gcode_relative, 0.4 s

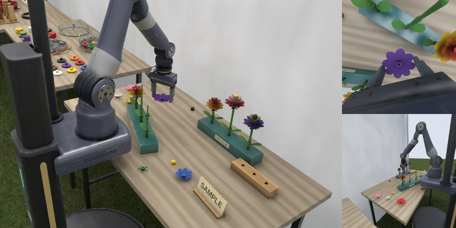R 414 88 160, 1 1 -100, -44 90 0, 79. Base. Camera -359 -1013 876, 52 69 -51, 82 -57 6

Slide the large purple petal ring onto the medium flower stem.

G91 G1 X-56.5 Y-54.8 Z46.4 A0.3 B-0.3 C-1.3 S76.4
